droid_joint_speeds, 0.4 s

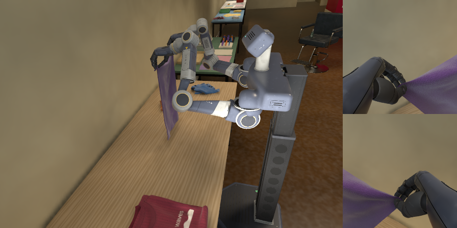R joints 29 101 -28 86 44 -106 28, 559 -197 1402, 42 0 -91, 91 1 42, 0, tips 16 43 122, 21 58 126, 4 56 125, -12 51 122, -28 53 109. L joints 9 108 -42 79 37 -108 43, 559 55 1400, 42 -1 -91, -91 0 -42, 1, tips 18 -42 122, 21 -58 126, 4 -57 125, -13 -51 122, -28 -53 109. Torso joints 621. Base. Camera 113 1092 1801, 30 -79 -54, -95 -30 -9

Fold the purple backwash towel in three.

[-0.02, 0.01, -0.02, -0.01, -0.01, 0.00, 0.01, 1.00, 0.000, 0.000, 0.000, 0.000, 0.000, 0.000, 0.000, 0.000, 0.000, 0.000, 0.000, 0.000, 0.000, 0.000, 0.000, 0.02, -0.01, 0.01, 0.01, 0.00, 0.01, -0.01, 1.00, 0.000, 0.000, 0.000, 0.000, 0.000, 0.000, 0.000, 0.000, 0.000, 0.000, 0.000, 0.000, 0.000, 0.000, 0.000, 0.000, 0.008, 0.015, -0.013]
